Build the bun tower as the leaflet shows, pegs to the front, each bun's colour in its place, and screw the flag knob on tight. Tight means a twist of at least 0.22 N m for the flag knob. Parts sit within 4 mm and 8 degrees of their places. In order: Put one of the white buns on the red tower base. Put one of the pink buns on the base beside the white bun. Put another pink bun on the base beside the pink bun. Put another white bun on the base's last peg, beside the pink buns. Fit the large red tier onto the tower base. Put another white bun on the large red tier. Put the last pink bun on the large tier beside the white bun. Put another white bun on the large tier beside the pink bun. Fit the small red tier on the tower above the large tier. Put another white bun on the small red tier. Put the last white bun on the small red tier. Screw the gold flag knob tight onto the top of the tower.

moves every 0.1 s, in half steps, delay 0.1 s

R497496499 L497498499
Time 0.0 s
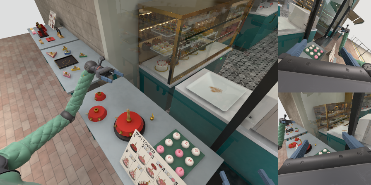C543 R580629291500507600599490501110e539739205 L464636426587507451454474415110e347733425

R497492499 L496494498
R496486498e499492503 L496486498e506490498
R496476498e499482503 L496476501e506480498
R494464499e499470503 L494464499e506470498
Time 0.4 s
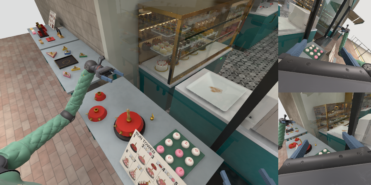C543 R580626291500507600599490501110e540736205 L464633426587507450454474415110e347730425

R494456499e501462502 L496456498e508462497
R496446498e503454501 L497448499e509454499
R497446499e503452501 L497448499e507454500
R497452499e501458502 L497452499e506458498
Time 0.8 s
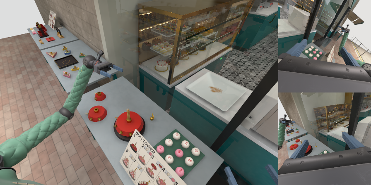C543 R580616291500507600599490501110e540726205 L464623425587507450454474415110e347720425

R497458499e499464503 L496458501e506462498
R497458499e499462503 L494458499e508462497
R496454498e499460503 L496454498e508460497
R496454498e499460503 L496454498e506458498
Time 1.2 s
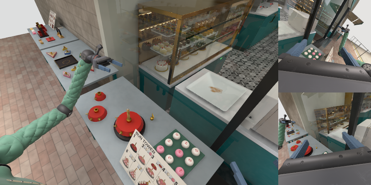C543 R580607291500507600599490501110e540717205 L464614426587507450454474415110e347711425

R494454499e501458502 L496454498e506458498
R494456499e499460503 L496456501e508460497
R497456499e499462503 L497458499e508462497
R497454499e501458502 L497456499e508458497
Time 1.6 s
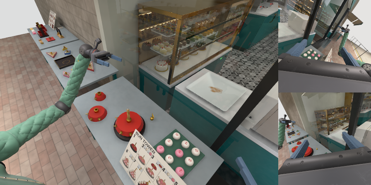C543 R580598291500507600599490501110e540708205 L464605426587507450454474415110e347702425

R496454498e499460503 L496456498e506458498
R494456499e499462503 L494456499e506460498
R494456499e499462503 L494456499e508460497
R496454498e501458502 L497454499e509458499
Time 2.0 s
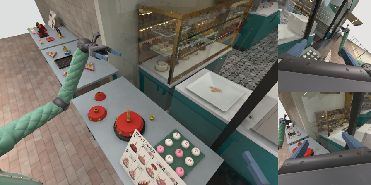C543 R580589291500507600600490501110e540699205 L464596426587507450454474415110e347693425

R497456499e499460503 L497458499e508460497
R497454499e499458503 L496454498e508458497
R494454499e501458504 L494454499e508458497
R494458499e499464506 L494460499e508462497
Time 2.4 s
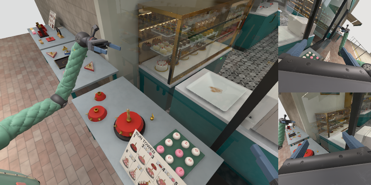C543 R580579291500507600599490501110e540689205 L464586425587507450454474415110e347683425

R496470498e496474505 L496472501e506472494
R497480499e498484504 L497480499e507482496
hold
hold
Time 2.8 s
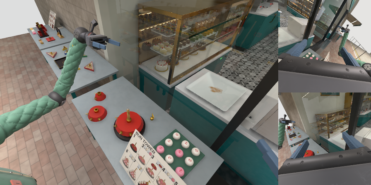C543 R580576291500507600600490501110e539686205 L464583425587507451454474415110e347680425

hold
hold
R493494497
B500499500
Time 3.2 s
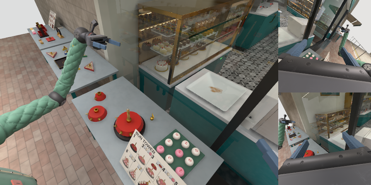C543 R580576291500507600600490501110e539686205 L464582426587507450454474415110e347679425

B499494500
B498487500
B497478501
B495471501
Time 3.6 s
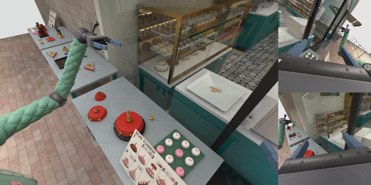C543 R583575288500507600599490501110e544686202 L467582422587507451454474415110e351679421

B494464500
B494458500
B494455501
B493454501
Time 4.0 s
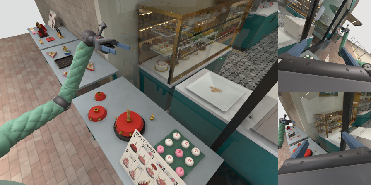C543 R598576276500507600600490501110e557686190 L481582410587507451454474415110e364679409

B493455500
B493455500
B494458501
B494464501
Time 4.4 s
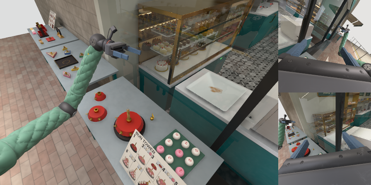C543 R613576264499507600599490501110e572686178 L496582398587507451454474415110e378679397

L494498502 B495470500
B497477500
B498485500
B499493500
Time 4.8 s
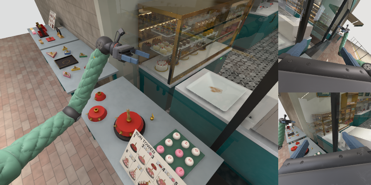C543 R621576257499507600600490501110e580685171 L504582391587507451454474415110e386680390

hold
hold
hold
hold
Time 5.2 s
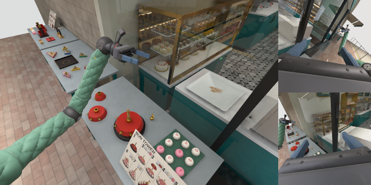C543 R620575257499507600599490501110e581686171 L503582391587507451454474415110e386680389

R499498496
R497498499
R493496507499498498500
R489496517 L492498503
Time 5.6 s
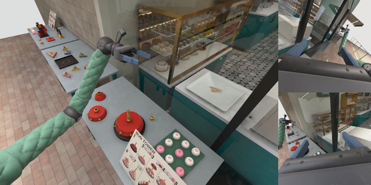C543 R621576258499507600599490502110e581686171 L504582391587507451454474415110e387679389

R487498523499496498500
R485502532498494497500
R483504540498492497500
R480506547496492498500e508494519
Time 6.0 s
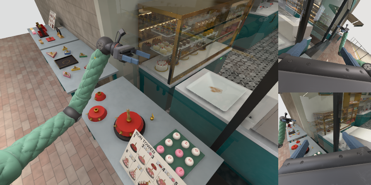C543 R618577265495509599599488506110e582684172 L503583391587507451454474415110e386680389

R476508554495490496500
R471508562497488495500
R470510568497488495500
R466514573494486494500
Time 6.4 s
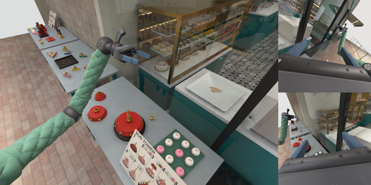C543 R614579277488512599598486514110e583683175 L504583391587507451454474415110e386679389

R461518576494486494500
R458520578494486494500e512484526
R454526583493484493500e513480527
R451530585493482493500e513480527 L496496498
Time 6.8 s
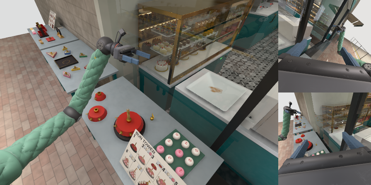C543 R605585297476519595595482527110e587678180 L503582391587507451454474415110e386679389

R449534582491482494500e513480530
R446538581491484494500e513480530
R443542584493482493500e513478530
R440550583491482494500e512478533
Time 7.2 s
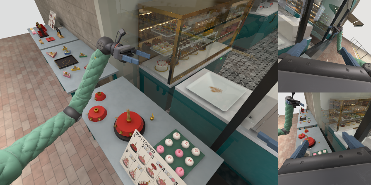C543 R594594316465526590589480541110e589672185 L504583391587507451454474415110e386679389

R441554577491482494500e512478533
R439558574491482494500e512478533
R438564570489484495500e511476531
R441568563489484495500e510476529
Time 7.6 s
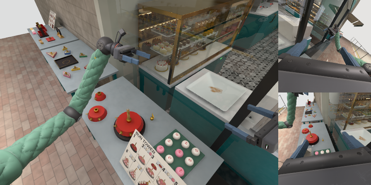C543 R582608333455535582582480554110e592666189 L504583391587507451454474415110e387679389

R442572557488484493500e509478532
R443576552488486493500e509476532
R447578547489486495500e508480526
R450582540489486495500e508478526
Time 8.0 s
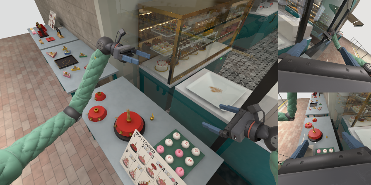C543 R570626345447543573574482564110e594660193 L504582391587507451454474415110e387679389

R455582534489488495500e507480524
R460584526488490496500e507478524
R463586520488490496500e505480523
R468582514489492495500e505478523
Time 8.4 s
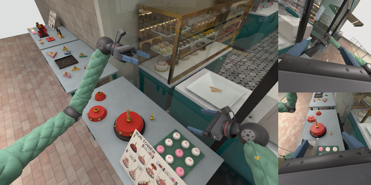C543 R562645352443551564568486572110e596654195 L504583391587507451454474415110e387679389

R472580509491492497500e504480521
R476580504489492498500e504482521
R480582499489494498500e503484519
R484574494491494497500e503488515
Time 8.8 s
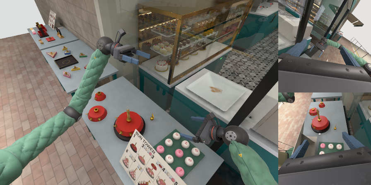C543 R557664353440557556564491577110e597649196 L504583391587507451454474415110e387679389

R486570490491496497500e503488515
R488566489491496497500e503488515
R491562487491496497500e503486515
R495558484491498497500e503486515
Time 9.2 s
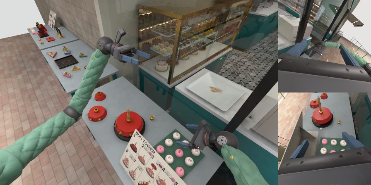C543 R555680351440562550561495579110e597644196 L504582391587507451454474415110e386679389

R497552485493498497500e502492513
R497546485494498499500e501494516
R497542485494498499500e501494516
R498534487493500497500e501498516
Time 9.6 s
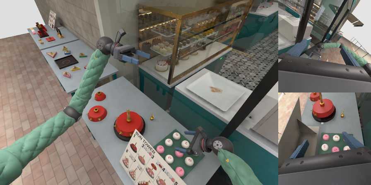C543 R555691348439565546560498580110e598641196 L504582391587507451454474415110e386679389

R498528487e501496516
R498520489497498499500e501496516
R499514491497498499500
R498510494
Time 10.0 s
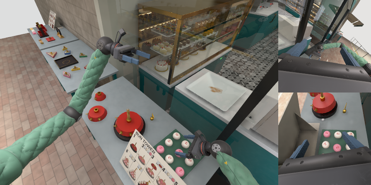C543 R555697346440566544559500581110e598640196 L504582391587507451454474415110e386679389

R498504497
hold
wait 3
R496494498
R494492499
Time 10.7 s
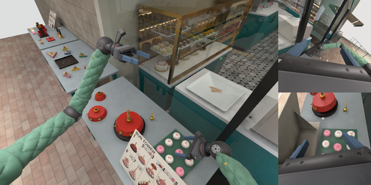C543 R555697345440567544559500581110e598640196 L504582391587507451454474415110e386679389

R494494499
R496496498
hold
hold
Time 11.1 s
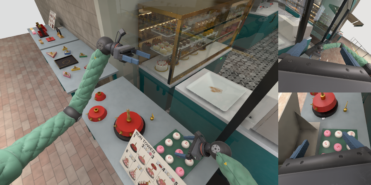C543 R555697345440567544559500581110e598640195 L504582391587507451454474415110e386679389

R494514499499500498500 L481514515502496503500
R492534498499502498480 L464530533504492507500
R486552497499502498500 L451542549506490508500
R485562495499500498462e498522523 L447550554505488511500
R488572496499502498500 L443558562507486514500
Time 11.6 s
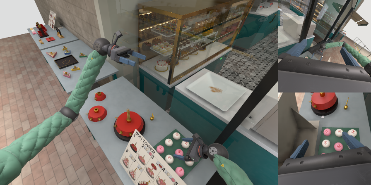C543 R553706345441567544560500580095e598643197 L496590399589513457461475412110e374682390

R487580494 L439562567509486513500e435512500
R487584494 L435564569509486513500e436512497
R485578496 L437564568508486516500e436508497
R484568498 L434564570508486516500e435506495
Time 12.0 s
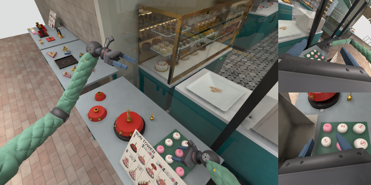C543 R551724344441568544560500580072e597649199 L484604414591525467473477407110e358684390

R486560500502502499500 L432564571508484516500
R488544501 L434564570509484513500
R488532501501500502500 L434562567509486513500
R493518500 L434566570508484516500
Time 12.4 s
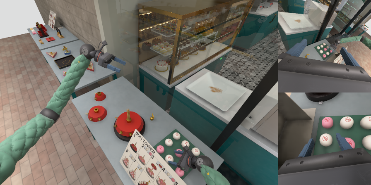C543 R548736344441567545561500579072e596655201 L470619430591537480486481403110e341685388

L434564570508484516500e453502490
L433564569507486514500
L434562567509486513500
L434562570510484515500
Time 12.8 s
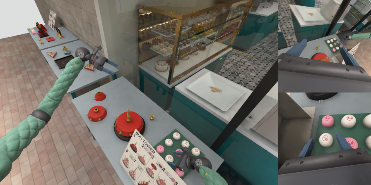C543 R548738344441567545561500580072e596655202 L456634445588548492499486401110e328685386

L437562568507484514500
L434564570508484516500
L433564569508484516500e473498492
L438558562509486513500e481500493
